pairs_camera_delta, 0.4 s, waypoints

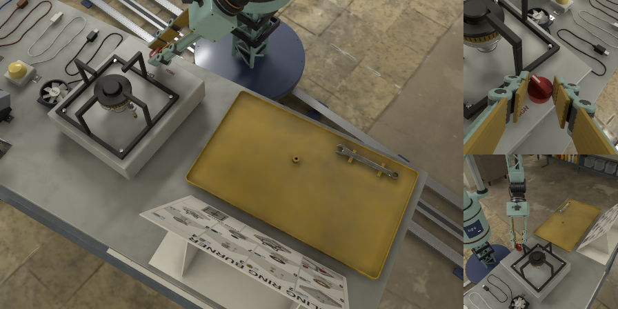R -187 -262 1130, -70 35 62, -7 -90 42, 38. Camera 1833, 2 -43 -90

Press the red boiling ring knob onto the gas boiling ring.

position x=+0 y=+3 z=+8 rotation rx=-0.5 ry=+0.4 rz=+0.4 grip=-38
